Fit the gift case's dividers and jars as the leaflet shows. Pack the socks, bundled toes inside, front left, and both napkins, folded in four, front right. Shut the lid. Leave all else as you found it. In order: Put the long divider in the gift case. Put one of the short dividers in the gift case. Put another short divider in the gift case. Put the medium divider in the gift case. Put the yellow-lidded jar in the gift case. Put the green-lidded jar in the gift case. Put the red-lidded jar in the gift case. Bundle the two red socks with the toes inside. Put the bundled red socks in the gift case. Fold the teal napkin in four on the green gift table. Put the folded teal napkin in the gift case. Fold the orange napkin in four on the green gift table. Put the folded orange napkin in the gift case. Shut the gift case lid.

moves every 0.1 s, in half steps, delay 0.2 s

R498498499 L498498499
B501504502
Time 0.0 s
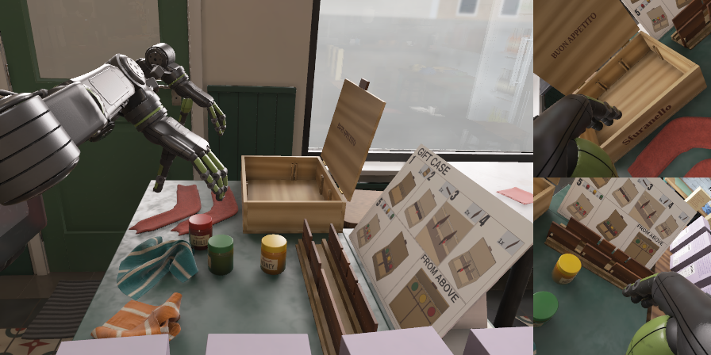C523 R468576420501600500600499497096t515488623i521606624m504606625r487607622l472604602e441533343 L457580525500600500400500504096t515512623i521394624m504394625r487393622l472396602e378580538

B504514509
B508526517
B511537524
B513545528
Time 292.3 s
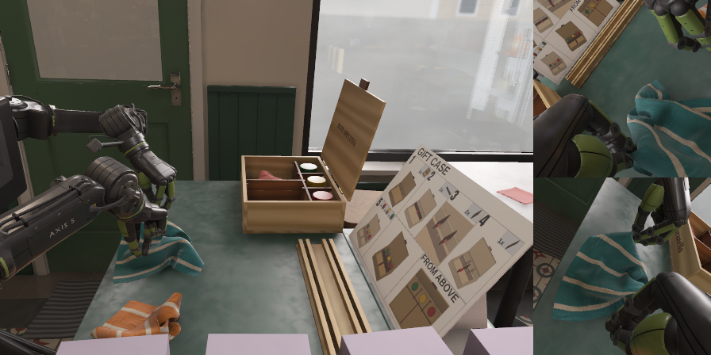C523 R442612422499600500513500599000t515545623i525551626m505550625r490542559l479541554e401576336 L439612466500600500407500537000t512458625i524453625m506448626r490457556l478458551e401582548

R502474508499514497500 L498474513
R500474507500514500500 L498474513500496500500
R500474507500514500500 L498474513500494500500
R503476507500514500500 L500474512500494500500
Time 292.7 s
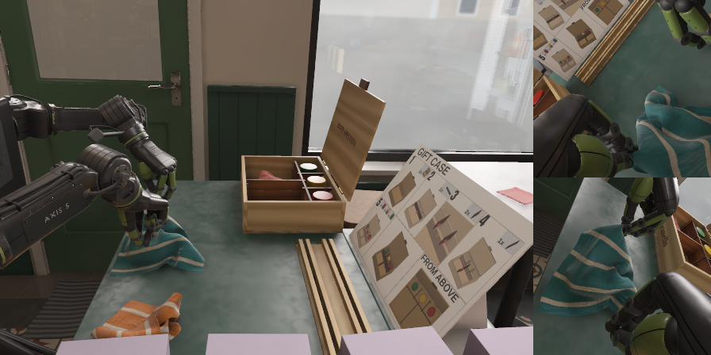C523 R443607424500600500525500597000t515545622i525550626m505550625r490541560l478540555e402572336 L439606468500600500406500533000t512458625i524453625m506448626r490457556l478458551e401579549

R503476507500514500500t501501500 L500476512500494500500
R501480506500512500500 L500478512
R501484503500510500500i500500499 L499484509500498500500
R499490502 L498490503500498500500
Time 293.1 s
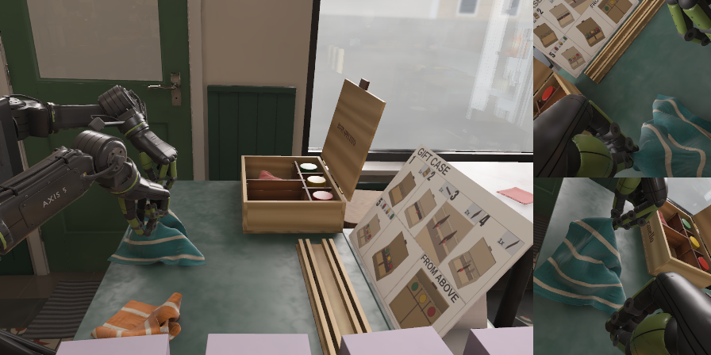C523 R443602425500600500535500594000t515545622i525550626m505550625r490541560l478540555e402570336 L440601471500600500404500529000t512458625i524453625m506448626r490457556l478458551e401576550

R499494502498502499500t501500499 L499494502
hold
R497498501500500500500i500499500
hold
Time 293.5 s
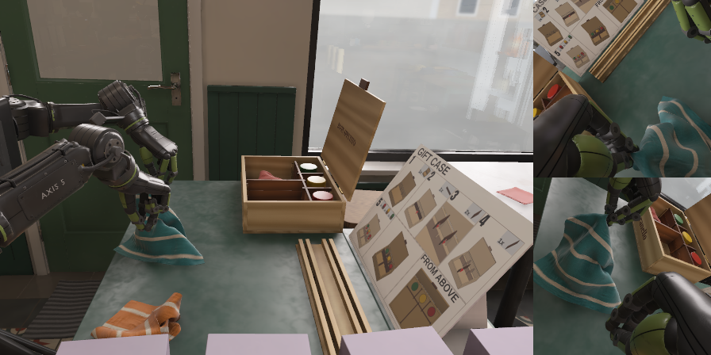C523 R444599426500600500540500592000t515545622i525551625m505550625r490541560l478540555e403568337 L440599472500600500404500527000t512458625i524453625m506448626r490457556l478458551e401575550

hold
R497500505500502500500t500495501i500504501m500505501r500500501l501500501 L499498504
R493502510500504500500t500484502i501513502m500516502r500499503l500500502 L502498511
R488506518500506500500t500478502i501519501m500517501r500499505 L505498518500504500500
R485510523500510500500t500482501i501518501m501516500l500500502 L508500524e482498524
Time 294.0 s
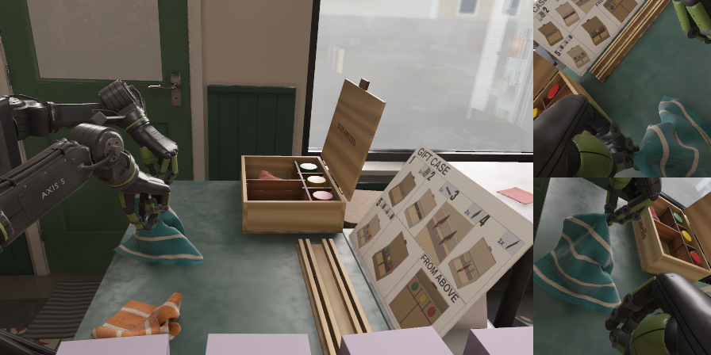C523 R443600426500600500541500591000t516543622i526552626m505551625r490541561l478540555e403568337 L440599472500600500404500527000t512458625i524453625m506448626r490457556l478458551e400575551

R484512528500512500500t500491500i499509499m501509499 L510502528498506499500
R482512531500514500500i498503499r500500501l500500502 L513500532498506499500
R482514531500514500500m500501500 L513500532500506500500
R482514531500514500500i499500499l501500501 L513500532501506498500
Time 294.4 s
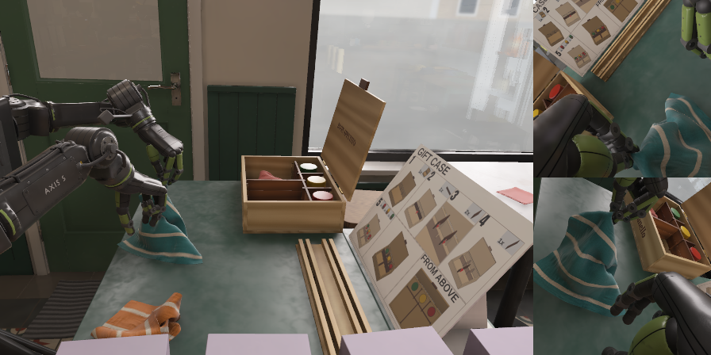C523 R441602431499600500548500588035t516522624i526572627m506572626r490540565l478540558e405569339 L443599478500600500405500531000t512458625i524453625m506448626r490457556l478458551e397575555

R482514531500514500500 L513502532501506498500
R480512530500514500500t499501500i499499499m501499499l501499501 L513502532500506500500
R480514530500512500500 L514500530500506500500
R483514530498514499500 L513500532500506500500
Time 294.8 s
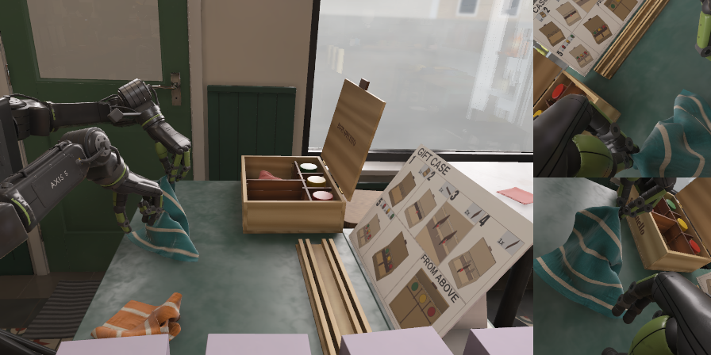C523 R437606438499600500557500582036t516521624i524572625m506572626r490540566l479540559e408569343 L446600485500600500406500535000t512458625i524453625m506448626r490457556l478458551e392576559

R483514530500514500500 L511500531500506500500
R481512528500512500500e519498529 L513500532500506500500
R483512527500512500500e518494531 L511500527500506500500
R486510525501512498500 L511500524500506500500
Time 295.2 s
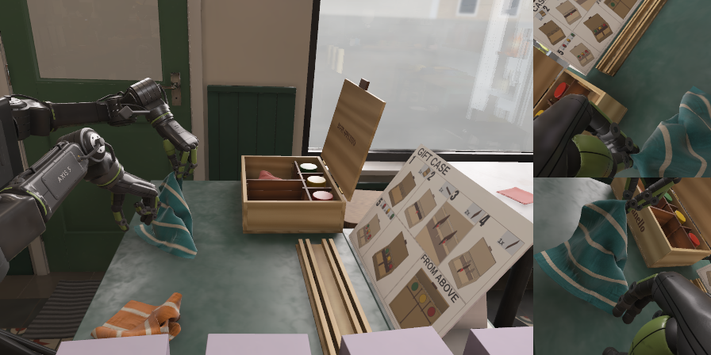C523 R433609445499600500566501576034t515522624i524571625m507571625r490540566l479539560e413570349 L449600492500600500408500540000t512458625i524453625m506448626r490457556l478458551e388577563

R488508518500508500500 L506500516
R491502511500504500500 L503496509
L499498504
R496500499
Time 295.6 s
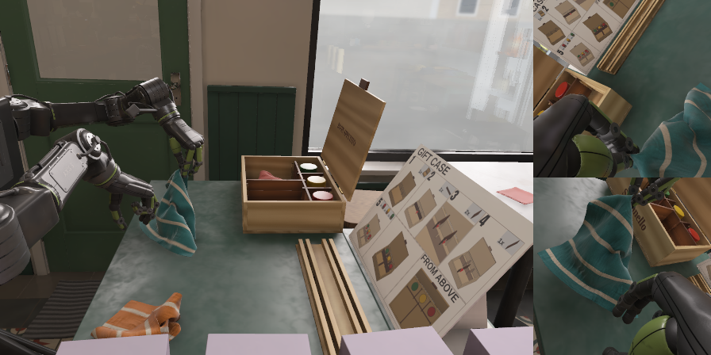C523 R431612450499600500571501571034t515522624i524571625m507571625r490540566l479539560e416569355 L451601497500600500410500543000t512458625i524453625m506448626r490457556l478458551e386577565

hold
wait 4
L498498496
L499498497500502500500
hold
